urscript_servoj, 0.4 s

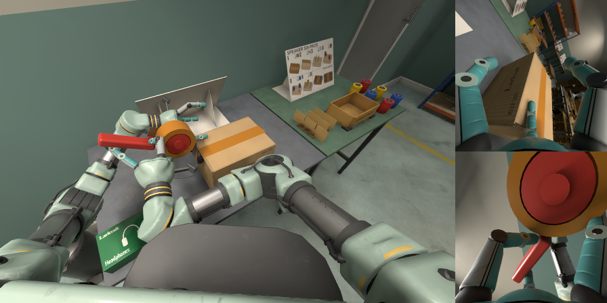R joints 62 -14 -105 105 8 -127 -9, 436 235 329, 93 35 14, -11 61 -78, 122, tips 0 5 131, 81 51 140, -94 47 133. L joints 38 31 -24 79 -96 66 -78, 631 140 232, 43 -87 -24, 13 -21 97, 117, tips 0 67 146, 58 -34 147, -56 -31 147. Torso joints 416. Base. Head 3 50. Camera 101 7 687, 64 3 -77, 5 -100 0
servoj([1.0735, -0.2479, -1.8268, 1.8295, 0.1435, -2.2157, -0.1629]) # right
rq_move(36) # right
set_thumb([0.000, 0.005, 0.131]) # right
set_index([0.081, 0.051, 0.140]) # right
set_middle([-0.094, 0.047, 0.133]) # right
servoj([0.6548, 0.5450, -0.4266, 1.3823, -1.6771, 1.1460, -1.3655]) # left
rq_move(46) # left
set_thumb([0.000, 0.067, 0.146]) # left
set_index([0.058, -0.034, 0.147]) # left
set_middle([-0.056, -0.031, 0.147]) # left
set_torso([0.416])
set_base([0.000, 0.000, 0.0000])
set_head([0.0541, 0.8719])

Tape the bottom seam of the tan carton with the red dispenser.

servoj([1.0739, -0.2401, -1.8586, 1.8103, 0.1269, -2.2032, -0.1626]) # right
rq_move(42) # right
set_thumb([0.000, 0.019, 0.114]) # right
set_index([0.076, 0.034, 0.146]) # right
set_middle([-0.090, 0.041, 0.138]) # right
servoj([0.6511, 0.5462, -0.4321, 1.3787, -1.6853, 1.1433, -1.3880]) # left
rq_move(25) # left
set_thumb([0.000, 0.068, 0.146]) # left
set_middle([-0.062, -0.054, 0.142]) # left
set_base([0.000, 0.000, -0.0004])
